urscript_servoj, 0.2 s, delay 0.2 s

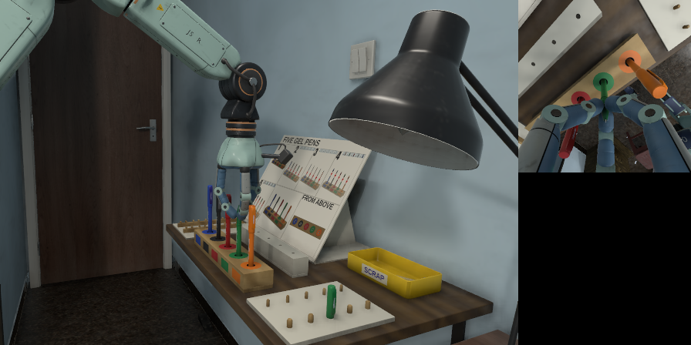R joints 9 15 97 3 57 161, 467 -70 128, 0 1 -100, -99 -15 0, 5, tips 0 -10 146, 10 3 147, -8 7 147. Torso joints 155. Base. Camera 31 -698 309, 60 79 -13, 79 -61 2
servoj([0.1536, 0.2686, 1.6933, 0.0441, 0.9898, 2.8186])
rq_move(246)
set_thumb([0.000, -0.010, 0.146])
set_index([0.010, 0.003, 0.147])
set_middle([-0.008, 0.007, 0.147])
set_torso([0.155])
set_base([0.000, 0.000, 0.0000])

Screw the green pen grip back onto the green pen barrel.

servoj([0.1540, 0.2686, 1.6932, 0.0447, 0.9898, 2.8589])
rq_move(255)
set_thumb([0.001, -0.003, 0.143])
set_index([-0.003, 0.004, 0.140])
set_middle([-0.003, -0.005, 0.142])
